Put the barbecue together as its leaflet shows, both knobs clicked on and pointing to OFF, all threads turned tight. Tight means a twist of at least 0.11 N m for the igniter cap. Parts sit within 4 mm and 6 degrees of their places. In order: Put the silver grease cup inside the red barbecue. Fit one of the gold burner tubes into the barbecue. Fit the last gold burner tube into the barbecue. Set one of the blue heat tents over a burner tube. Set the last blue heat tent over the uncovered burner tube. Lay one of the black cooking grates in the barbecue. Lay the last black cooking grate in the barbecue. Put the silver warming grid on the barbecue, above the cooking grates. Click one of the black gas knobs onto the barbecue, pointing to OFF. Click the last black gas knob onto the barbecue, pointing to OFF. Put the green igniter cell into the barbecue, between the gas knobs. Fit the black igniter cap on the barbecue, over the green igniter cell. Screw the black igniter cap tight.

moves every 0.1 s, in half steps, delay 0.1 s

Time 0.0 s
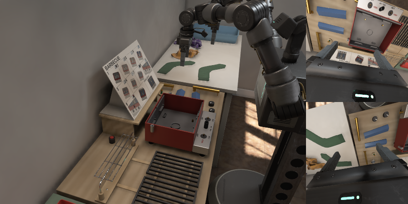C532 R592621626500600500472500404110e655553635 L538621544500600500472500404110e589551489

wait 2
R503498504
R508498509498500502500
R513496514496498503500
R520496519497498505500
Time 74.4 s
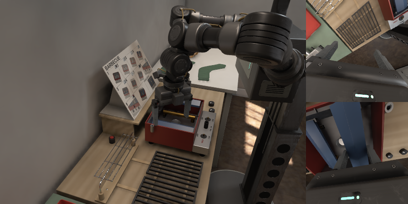C532 R536674533500600500532500595055e533577587 L514626425500600500592500540110e558540384

hold
hold
R500510500
R500524502
R500540502
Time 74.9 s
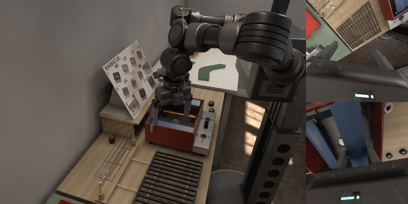C532 R536676533500600500532500595055e533579587 L514626425500600500592500540110e558540384

R498548502500500502500
R500552502
R500548500
R500538500
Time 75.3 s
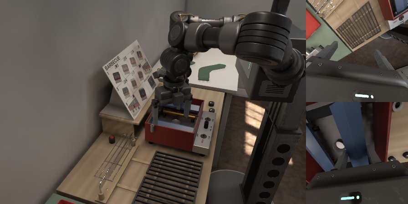C532 R536686534500600500532500595055e532587586 L514626425500600500592500540110e558540384

R500528500
R500520500
R502518500
hold
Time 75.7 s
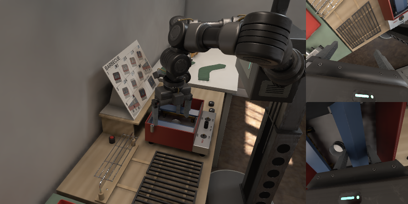C532 R536691534500600500532500595055e532592586 L514626425500600500592500540110e558540384

hold
hold
R500502500500500500515 L503512506500494500460
R500498500 L507528515500484500460
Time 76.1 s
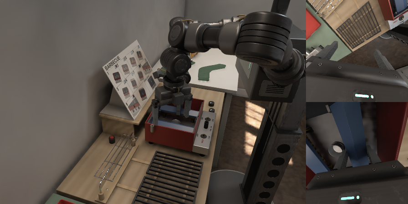C532 R536692534500600500532500595055e533592586 L514627425500600500591500540110e557541384

R500482500 L515556528500468500460
R498460502 L519578539500454500468e460550503
R499436508e500440512 L526598550500442500500
R500420520 L528608554500436500500e440574517
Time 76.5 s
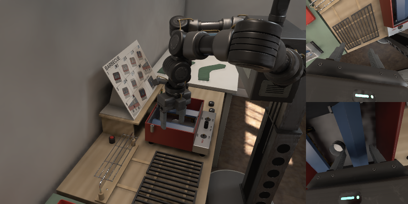C532 R536687534500600500532500595070e532586587 L517639431500600500579500562060e550549386

R499424551 L529614556500436502500e439584521
R499438582 L528618554500438502500e439588532
R498462608 L523620547500448502500e446598528
R498478620 L517622538502460500500e456602526
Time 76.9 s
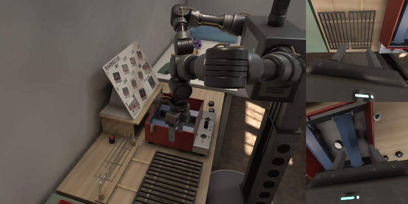C532 R536673545499600500532500595070e536574602 L523662441500600499546501589060e537567392

R499490626 L510618523502476500500
R498492622 L505606507500488500500
R498492622 L502578500500496502500
R498492622 L502550500
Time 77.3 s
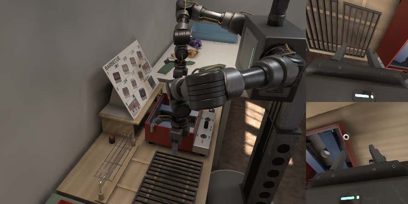C532 R535671570500600500532500595070e547573626 L525685445501600500532500595060e532583396

R499492626 L500522500
R499492624e577492585
R499492614
R498492598
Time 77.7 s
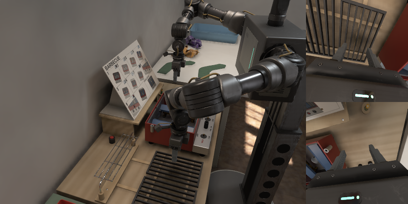C532 R535669595500600500532500595070e563572644 L525689445500600500532500595060e532586396

R499494571
R498496545
R498498521
hold
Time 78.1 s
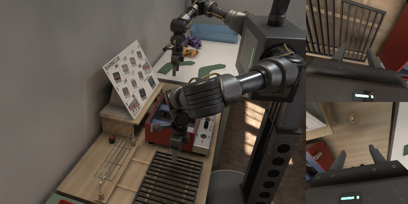C532 R535668608500600500532500595070e570572650 L525689445500600500532500595060e532586396

R500500500
hold
hold
L502514500
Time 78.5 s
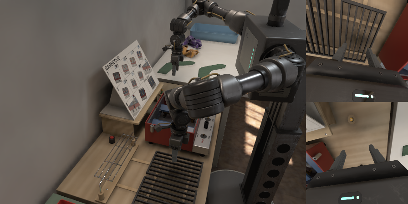C532 R535668609500600500532500595070e570572650 L525689445500600500532500595060e532586396

L502532500
L504560497
L504578497e504570501
L504582497
